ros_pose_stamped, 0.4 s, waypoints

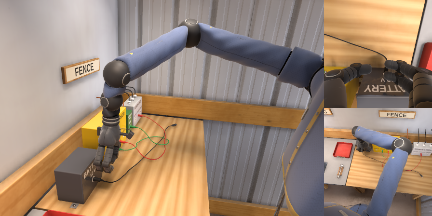R 762 157 96, 4 4 -100, -27 96 3, 28, tips 0 -26 159, 15 25 160, -15 25 160. Base. Camera 307 709 595, 39 -86 -34, -90 -43 5
pose: {position: {x: 0.7617, y: 0.1570, z: 0.0959}, orientation: {x: -0.135, y: 0.990, z: 0.018, w: 0.022}}
gripper: {position: 0.0281}
thumb: {thumb_x: 0.0000, thumb_y: -0.0258, thumb_z: 0.1587}
index: {index_x: 0.0152, index_y: 0.0245, index_z: 0.1600}
middle: {middle_x: -0.0152, middle_y: 0.0250, middle_z: 0.1601}
base: {forward: 0.0000, left: 0.0000, turn_left: 0.000}

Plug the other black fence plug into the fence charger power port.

pose: {position: {x: 0.7613, y: 0.0007, z: 0.1008}, orientation: {x: 0.071, y: 0.997, z: 0.015, w: 0.021}}
gripper: {position: 0.0282}
thumb: {thumb_x: 0.0000, thumb_y: -0.0259, thumb_z: 0.1587}
index: {index_x: 0.0152, index_y: 0.0246, index_z: 0.1599}
middle: {middle_x: -0.0152, middle_y: 0.0247, middle_z: 0.1600}
base: {forward: 0.0002, left: 0.0001, turn_left: 0.001}
